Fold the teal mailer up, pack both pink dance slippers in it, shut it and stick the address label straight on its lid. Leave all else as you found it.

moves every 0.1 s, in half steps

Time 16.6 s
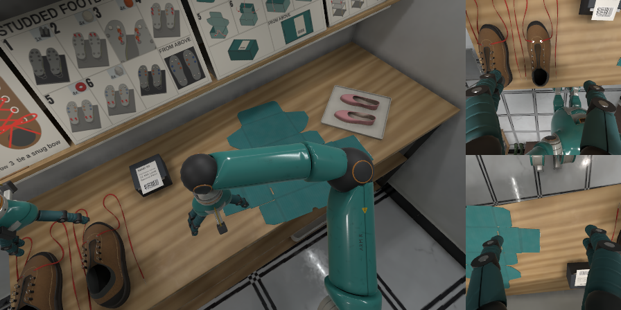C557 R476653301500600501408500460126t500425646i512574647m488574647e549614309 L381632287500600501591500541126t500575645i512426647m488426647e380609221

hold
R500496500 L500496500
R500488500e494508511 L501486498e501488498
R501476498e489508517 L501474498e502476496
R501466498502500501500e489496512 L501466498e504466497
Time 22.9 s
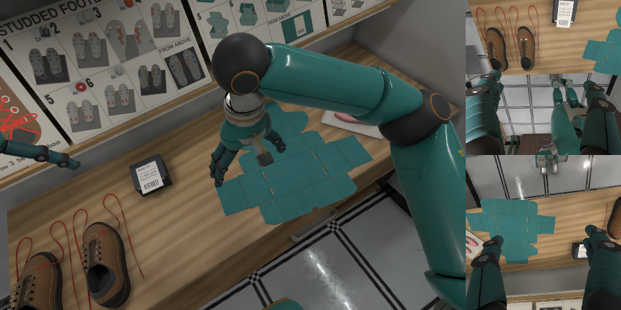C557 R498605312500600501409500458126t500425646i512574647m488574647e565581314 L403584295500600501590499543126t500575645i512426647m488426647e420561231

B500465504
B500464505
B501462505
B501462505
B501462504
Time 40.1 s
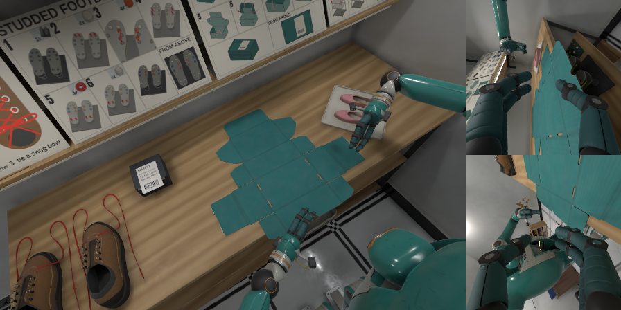C557 R583669362443538427541590515038t500472646i512527647m488527647e664632349 L541690307558518580501597477038t500528646i512473647m488473647e474664195

R517488484477494506500 L530554482527468512500e606580432
R512492490482494504500 L516542495518478505500e652596422
R509494491486496504500 L509542500512482504500e659578440
R511492492487498502500 L510540503513486505500e644556463
R509494491487496502500 L511544508513488500500e634544487
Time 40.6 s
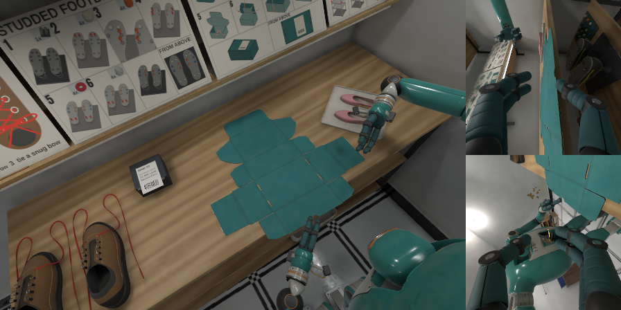C557 R586667359445524420537593502038t500472646i512527647m488527647e664635348 L545702306541506591499600494038t500528646i512473647m488473647e511684180

R509494491486496504500 L511542517513492498500e617534510
R505496496490498502500 L508526515510498498500e575520517
R503498499 L503510506e527508510
Le502502501
L500500500
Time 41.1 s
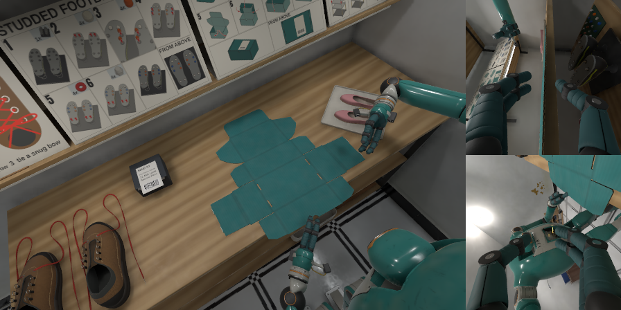C557 R588666358446519418536593497038t500472646i512527647m488527647e664637348 L546707309539500592500600500038t500528646i512473647m488473647e528689182

hold
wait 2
L500498500
hold
hold
L508500511t500498500i500502500m500503500
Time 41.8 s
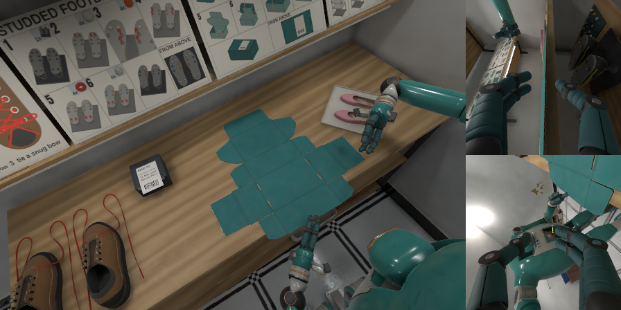C557 R588665358446519418536593497038t500472646i512527647m488527647e664637348 L546706309539500592500600500038t500528646i512473647m488473647e527689182

L514502525t500495500i500505500m500506500
L519502537500498500500t500495500
L521502541t500495500i500505500m500506500e499512536
L520502535t500495500i500505500m500506500e496510534
L514500528t500495500i500505500m500506500e499508527
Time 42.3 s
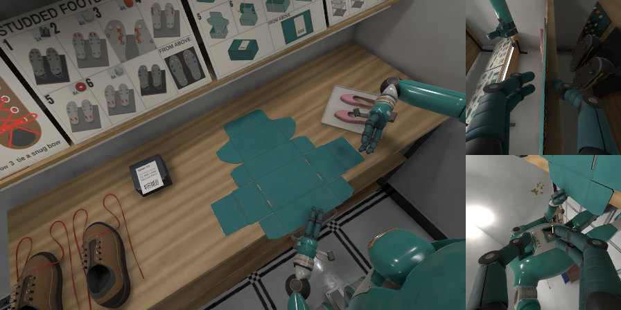C557 R588666358446519418536593497038t500472646i512527647m488527647e664637348 L551707318539500592500600500025t500522646i512479647m488480647e527692191

L508500515500500500500t500495500i500505500m500506500e500504516
Lt500495500i500505500m500506500e498500504
L500500500t500495500i500505500m500506500
Lt500495500i500505500m500506500
L500498500495500497500t500495500i500506500m500506500
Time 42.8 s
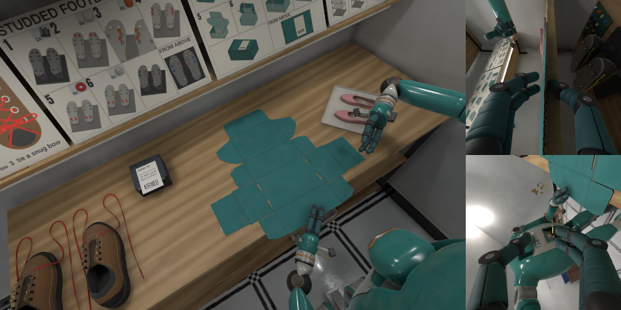C557 R588665358446519418536593497038t500472646i512527647m488527647e664637348 L552707320539500592500600500010t500514646i512486647m488488647e528692193

L502492501489500494500t500495500i500506500m500506500
L504488502486502492500t500497500i500506500m500506500
L507482504485502490500t500501500i500506500
L509478505485502490500t500495498i500503499m500504498e321440581
L497484501481500490500t500486494i500508496m500510495e324414606
